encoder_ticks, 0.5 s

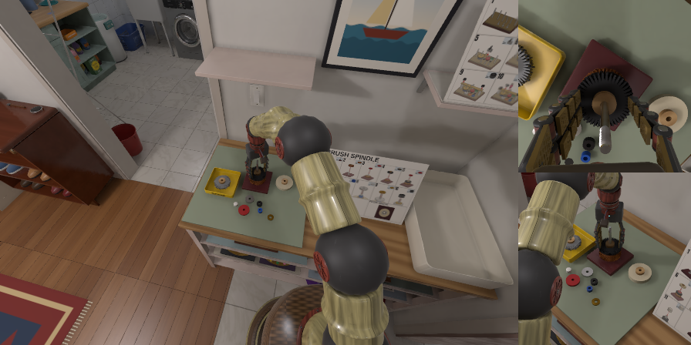R joints -19 37 26 67 0 49 -4, 695 228 938, 0 -1 -100, 40 -92 1, 67. Torso joints 286. Camera 55 198 1769, 60 2 -80, 4 -100 0
1831,2472,2348,2809,2043,2607,1999,67,286

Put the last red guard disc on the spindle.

1831,2426,2324,2819,2043,2666,1999,67,286
